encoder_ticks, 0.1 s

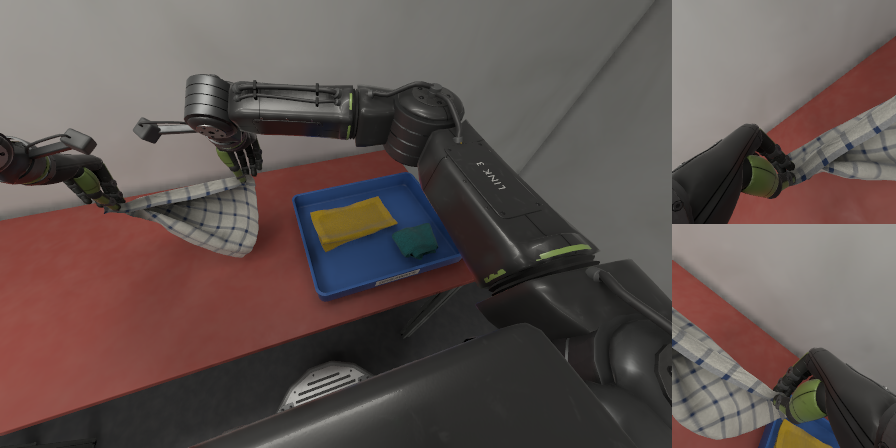R joints 97 5 -89 79 61 -82 74, 563 64 262, -1 0 -100, 100 1 -1, 0, tips 15 37 124, 21 50 125, 5 50 125, -13 47 121, -28 49 109. L joints 81 60 -68 98 65 -76 37, 558 323 260, -2 1 -100, -100 -2 2, 0, tips 15 -35 125, 21 -49 125, 4 -51 125, -13 -47 121, -28 -49 109. Torso joints 467. Base. Camera 96 -20 609, 59 -19 -78, -30 -96 0
3146,2109,1039,2945,2741,1111,2894,0,15,37,124,21,50,125,5,50,125,-13,47,121,-28,49,109,2970,2731,1276,3160,2792,1182,2471,0,15,-35,125,21,-49,125,4,-51,125,-13,-47,121,-28,-49,109,467,0,0,2048

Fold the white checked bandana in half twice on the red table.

3108,2093,1022,2881,2710,1162,2869,0,18,58,116,20,38,120,4,45,123,-13,47,121,-28,49,109,2940,2701,1260,3103,2763,1236,2458,0,18,-59,116,20,-37,120,5,-45,122,-13,-47,121,-28,-50,109,466,0,0,2048
